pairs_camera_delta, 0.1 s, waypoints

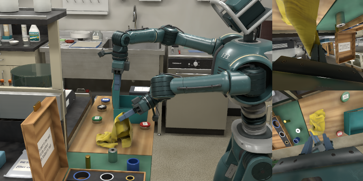R -81 -19 1543, -9 94 32, 9 -31 95, 34. L -64 122 1546, -85 51 -12, 15 1 -99, 2. Base. Camera 760, 1 -94 -33

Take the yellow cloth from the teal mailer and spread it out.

R: position x=+33 y=-21 z=+61 rotation rx=+0.3 ry=-6.1 rz=+2.7 grip=+6 | L: position x=+0 y=-23 z=-18 rotation rx=+6.1 ry=+8.2 rz=-5.1 grip=-2 | base forward=+0 left=+0 turn_left=+0.0
